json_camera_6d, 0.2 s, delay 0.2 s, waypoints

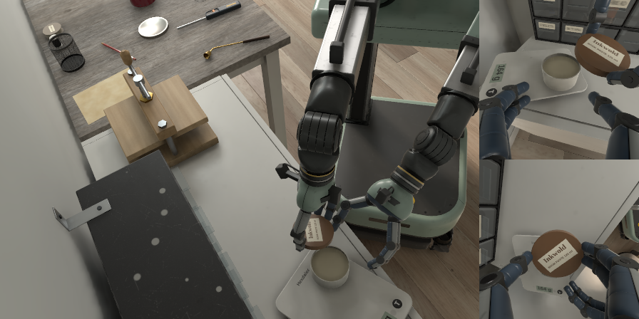R 144 132 870, 7 71 70, 58 -60 55, 74, tips 0 -49 145, 12 41 147, -12 42 147. L 232 169 893, -57 80 21, -62 -58 52, 90, tips 0 54 146, 12 -53 147, -12 -53 147. Camera 902, -14 -57 -81
{"right": {"position": [0.144, 0.132, 0.870], "rotation": [-0.809, -0.367, 0.459, 0.583, -0.596, 0.552], "gripper": 0.074, "thumb": [0.000, -0.049, 0.145], "index": [0.012, 0.041, 0.147], "middle": [-0.012, 0.042, 0.147]}, "left": {"position": [0.232, 0.169, 0.893], "rotation": [-0.538, -0.167, -0.826, -0.623, -0.581, 0.524], "gripper": 0.090, "thumb": [0.000, 0.054, 0.146], "index": [0.012, -0.053, 0.147], "middle": [-0.012, -0.053, 0.147]}}

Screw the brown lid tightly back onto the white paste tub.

{"right": {"position": [0.173, 0.178, 0.845], "rotation": [-0.865, -0.290, 0.410, 0.493, -0.646, 0.583], "gripper": 0.059, "thumb": [0.000, -0.031, 0.144], "index": [0.012, 0.026, 0.144], "middle": [-0.012, 0.025, 0.144]}, "left": {"position": [0.232, 0.169, 0.894], "rotation": [-0.538, -0.167, -0.826, -0.623, -0.581, 0.524], "gripper": 0.090, "thumb": [0.000, 0.054, 0.146], "index": [0.012, -0.053, 0.147], "middle": [-0.012, -0.053, 0.147]}}
